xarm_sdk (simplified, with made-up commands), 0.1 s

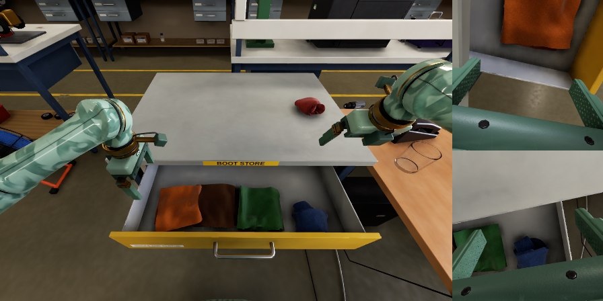R 522 -324 926, 37 0 -93, 0 -100 0, 110. L 463 236 839, 1 0 -100, -100 0 -1, 110. Base. Head 0 49. Camera 192 0 1261, 66 0 -75, 0 -100 0
right.set_servo_cartesian([521.5, -324.3, 925.6, -179.7, -21.5, 0.0])
right.set_gripper_position(850)
left.set_servo_cartesian([462.6, 236.5, 839.2, -179.6, 0.1, -90.0])
left.set_gripper_position(850)
base.move(0.0, 0.0, 0.0)
head.move(0.0, 48.7)

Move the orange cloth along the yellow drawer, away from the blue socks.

right.set_servo_cartesian([521.2, -324.2, 925.5, -179.8, -21.5, 0.0])
left.set_servo_cartesian([462.8, 234.9, 839.5, -179.4, 0.4, -88.9])
base.move(0.1, 0.0, 0.0)
head.move(0.0, 48.6)
